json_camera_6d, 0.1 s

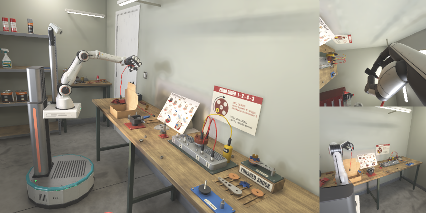R -231 -360 1941, 9 62 -78, 87 -43 -24, 4, tips 27 48 155, 26 81 156, 9 64 89, -14 61 80, -31 60 72. Base. Camera 681, 8 -96 -27
{"arm": {"position": [-0.231, -0.360, 1.941], "rotation": [0.489, 0.654, 0.578, 0.868, -0.432, -0.245], "gripper": 0.004, "thumb": [0.027, 0.048, 0.155], "index": [0.026, 0.081, 0.156], "middle": [0.009, 0.064, 0.089], "ring": [-0.014, 0.061, 0.080], "little": [-0.031, 0.060, 0.072]}, "base": [0.000, 0.000, 0.000]}

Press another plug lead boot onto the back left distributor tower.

{"arm": {"position": [-0.230, -0.360, 1.942], "rotation": [0.487, 0.654, 0.578, 0.869, -0.431, -0.245], "gripper": 0.000, "thumb": [0.027, 0.055, 0.152], "index": [0.027, 0.073, 0.152], "middle": [0.009, 0.064, 0.089], "ring": [-0.014, 0.062, 0.079], "little": [-0.031, 0.060, 0.071]}, "base": [0.015, -0.040, 0.000]}
